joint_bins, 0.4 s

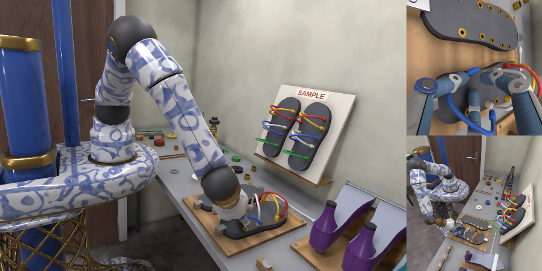R joints 93 50 25 103 31 51 -72, 335 -347 59, 59 40 -70, 78 -52 35, 21, tips 0 -19 146, 16 9 146, -16 9 146. Torso joints 533. Base. Camera -55 -769 451, 50 82 -29, 86 -49 9

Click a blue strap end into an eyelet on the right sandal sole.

132 125 131 141 137 110 129 37 128 128 128 128 128 128 128 128 128 128 128 128 128
